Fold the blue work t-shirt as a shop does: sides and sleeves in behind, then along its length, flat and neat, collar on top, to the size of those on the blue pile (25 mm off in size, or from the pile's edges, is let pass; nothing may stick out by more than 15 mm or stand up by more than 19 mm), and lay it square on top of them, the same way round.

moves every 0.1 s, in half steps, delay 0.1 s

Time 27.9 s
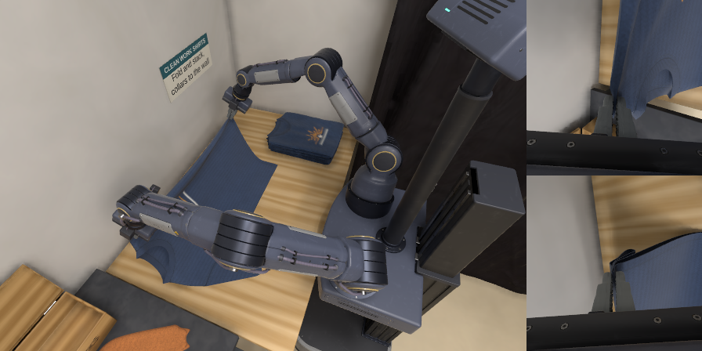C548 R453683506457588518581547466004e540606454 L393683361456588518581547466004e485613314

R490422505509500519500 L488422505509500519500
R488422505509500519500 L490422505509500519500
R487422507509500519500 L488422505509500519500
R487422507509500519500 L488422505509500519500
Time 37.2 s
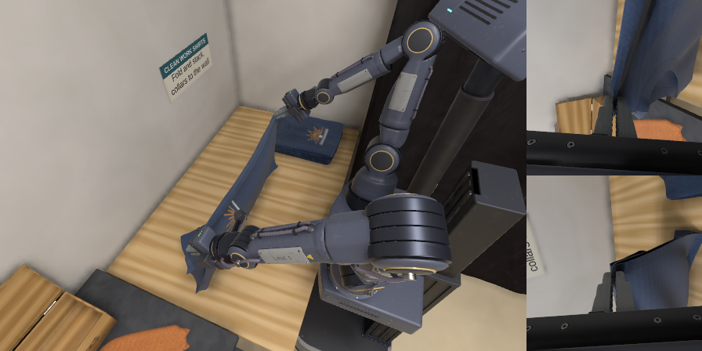C548 R503671485427561530557579477004e602585444 L443671339427561531557579476004e542585298

R515514493 L515514493
R512510495500500498500 L510510495498498498500
R508506497 L508506497
L506502498500500500500
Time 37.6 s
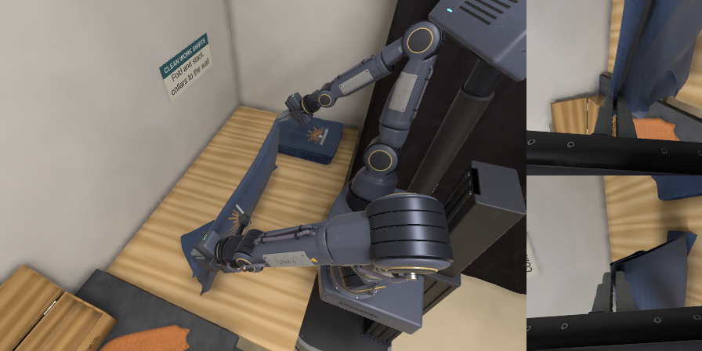C548 R506674483428562530557578476004e602585444 L446674338428563530558578476004e542585298

R502500500
hold
hold
hold
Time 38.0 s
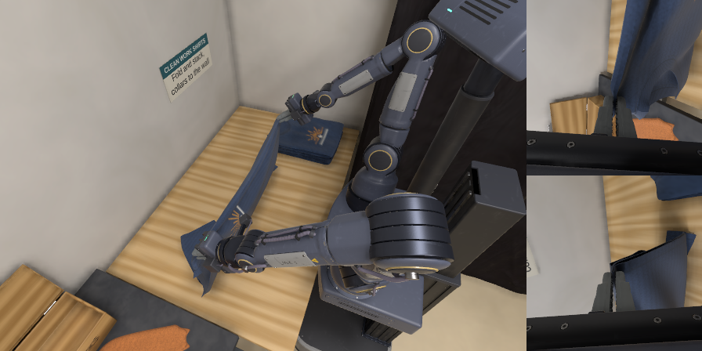C548 R506674483428562530558578476004e602585444 L446674338428562530558578476004e542585298

hold
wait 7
L500498500
R500498502 L498498500 B498500500
R496498504 L494498502 B497500500
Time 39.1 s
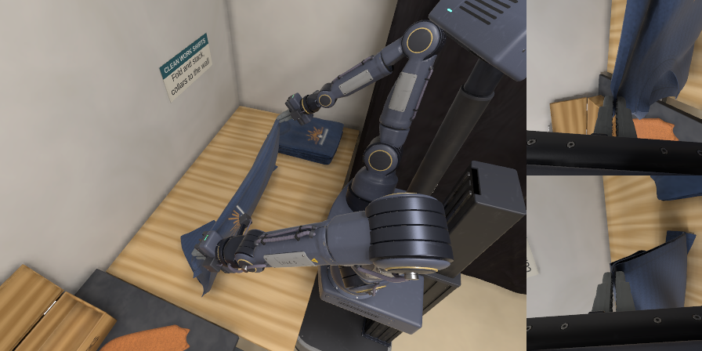C548 R506674483428562530558578476004e602585444 L446674339428562530558578476004e542585298

R494498504 L494498502 B495500500
R492498503 L492498503 B494500500
R490498505 L490498505 B493500500
R488498505 L488498505 B492500500
